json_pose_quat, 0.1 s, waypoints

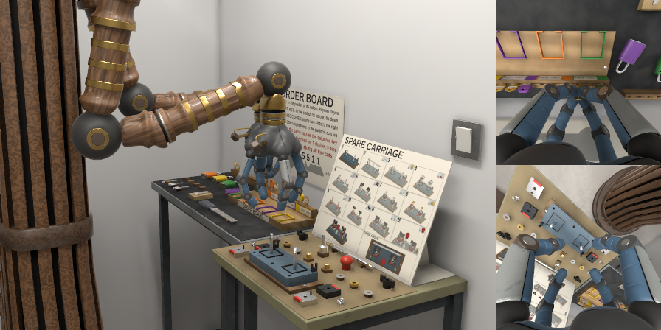R 374 -304 184, 0 0 -100, 10 100 0, 78, tips 0 -49 179, 49 0 179, 0 48 179, -48 0 179. L 657 213 99, 9 0 -100, -70 71 -6, 2, tips 0 11 178, 11 0 177, 0 -11 178, -11 -1 179. Base. Camera -354 -1538 598, 46 86 -23, 88 -47 0
{"right": {"position": [0.374, -0.304, 0.184], "rotation": [0.000, 0.049, 0.999, 0.000], "gripper": 0.078, "thumb": [0.000, -0.049, 0.179], "index": [0.049, 0.000, 0.179], "middle": [0.000, 0.048, 0.179], "ring": [-0.048, 0.000, 0.179]}, "left": {"position": [0.657, 0.213, 0.099], "rotation": [0.040, -0.379, 0.924, -0.018], "gripper": 0.002, "thumb": [0.000, 0.011, 0.178], "index": [0.011, 0.000, 0.177], "middle": [0.000, -0.011, 0.178], "ring": [-0.011, -0.001, 0.179]}, "base": [0.000, 0.000, 0.000]}

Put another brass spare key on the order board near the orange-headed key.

{"right": {"middle": [0.000, 0.049, 0.179]}, "left": {"position": [0.657, 0.213, 0.089], "gripper": 0.001, "thumb": [-0.001, -0.004, 0.169], "index": [-0.006, -0.004, 0.165], "middle": [0.000, 0.009, 0.165], "ring": [0.010, 0.006, 0.165]}}
